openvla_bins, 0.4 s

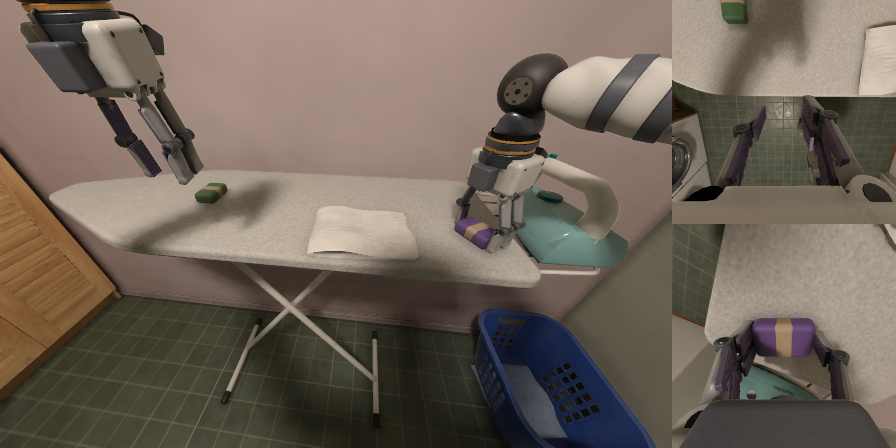R 270 9 423, 10 79 60, -38 -53 76, 71. L -234 -83 310, 2 71 71, 99 7 -9, 46. Camera 1151, 0 -82 -58

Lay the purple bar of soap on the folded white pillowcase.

120 98 107 130 131 130 133 128 128 128 128 128 128 99
